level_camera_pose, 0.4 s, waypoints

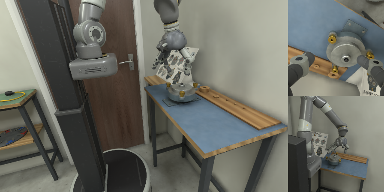R 147 167 652, 19 97 15, -66 1 75, 79, tips 0 -52 176, 30 124 157, 0 50 178, -30 124 157. Camera 372, -3 41 91, 100 7 0
R537542413519597515434501575079t500500500i500500500m500500500r500500500

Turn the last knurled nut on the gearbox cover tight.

R529536411525596515449500586080t500499500i500501500
